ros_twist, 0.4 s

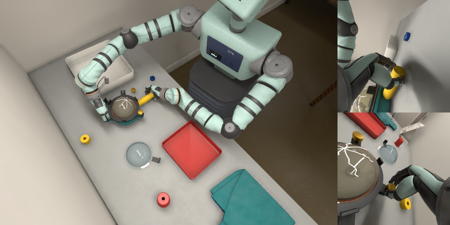R 655 -256 87, 1 0 -100, 39 92 0, 19, tips 14 22 104, 19 53 105, 4 55 105. L 406 -215 21, 36 -38 -85, 17 92 -34, 25, tips 14 -19 104, 20 -56 105, 6 -57 105. Base. Camera 810 274 979, -36 -32 -88, -67 74 1

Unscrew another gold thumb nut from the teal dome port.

right_twist: {linear: {x: 0.001, y: 0.000, z: 0.001}, angular: {x: 0.00, y: 0.02, z: -1.98}}
right_gripper: {position: 0.025}
right_thumb: {thumb_x: 0.002, thumb_y: -0.018, thumb_z: 0.003}
right_index: {index_x: 0.001, index_y: 0.015, index_z: 0.003}
right_middle: {middle_x: 0.000, middle_y: 0.013, middle_z: 0.003}
left_twist: {linear: {x: 0.000, y: 0.000, z: 0.000}, angular: {x: 0.00, y: 0.00, z: 0.00}}
left_gripper: {position: 0.010}
left_thumb: {thumb_x: 0.000, thumb_y: 0.000, thumb_z: 0.000}
left_index: {index_x: 0.000, index_y: 0.000, index_z: 0.000}
left_middle: {middle_x: 0.000, middle_y: 0.000, middle_z: 0.000}
cmd_vel: {linear: {x: 0.000, y: 0.000}, angular: {z: 0.002}}
